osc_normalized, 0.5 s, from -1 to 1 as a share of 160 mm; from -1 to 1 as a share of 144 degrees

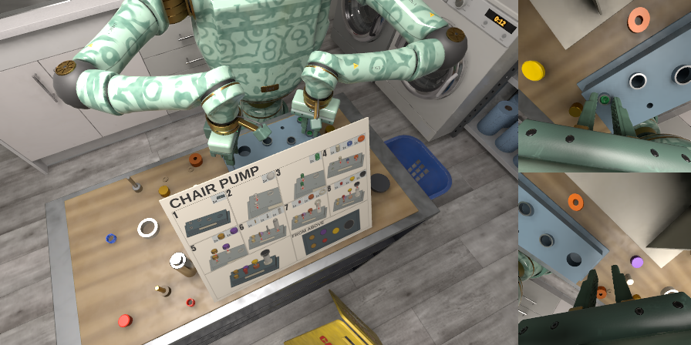R 438 -163 151, 0 0 -100, 92 -40 0, 23. L 362 66 80, 0 0 -100, -55 -84 0, 24. Base. Camera 817 -162 729, -48 8 -87, 22 98 -3

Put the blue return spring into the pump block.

[0.072, -0.277, -0.057, 0.000, 0.000, -0.045, 0.57, 0.044, 0.075, 0.197, 0.000, 0.000, 0.000, 0.57, 0.000, 0.000, 0.000]
